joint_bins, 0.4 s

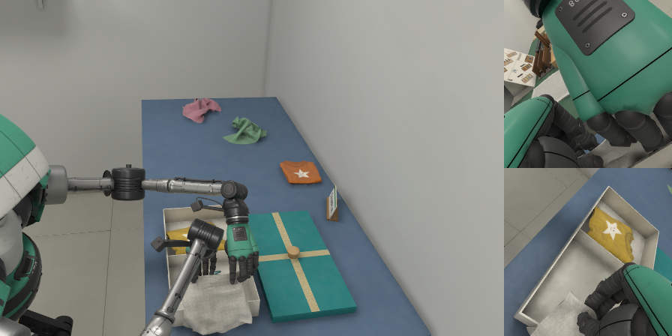R joints 85 25 -65 89 90 -84 -30, 497 8 150, 0 -16 -99, -2 99 -16, 0, tips 18 50 119, 17 62 126, 4 54 125, -12 51 122, -28 52 109. L joints 83 21 -59 63 102 -76 -54, 598 7 149, 0 -16 -99, -2 99 -16, 0, tips 17 -38 124, 22 -52 126, 2 -48 124, -12 -46 122, -28 -49 110. Torso joints 209. Base. Camera 424 -809 990, 20 83 -52, 98 -19 7

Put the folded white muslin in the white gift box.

128 105 115 112 113 132 136 0 128 128 128 128 128 128 128 128 128 128 128 128 128 128 128 110 144 138 132 136 129 108 0 128 128 128 128 128 128 128 128 128 128 128 128 128 128 128 128 128 128 128
